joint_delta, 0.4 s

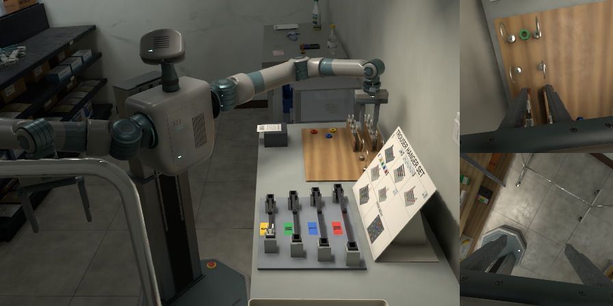R joints 61 124 -42 128 -64 98 -135, 220 -565 284, 0 0 -100, -54 -84 0, 128. L joints 86 84 -78 86 90 -98 -52, 481 681 141, -1 -1 -100, -81 -59 1, 40. Torso joints 691. Base. Camera 1255 -946 974, -62 63 -47, 74 67 -8

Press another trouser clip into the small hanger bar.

L483495508373479518377500 B500500500
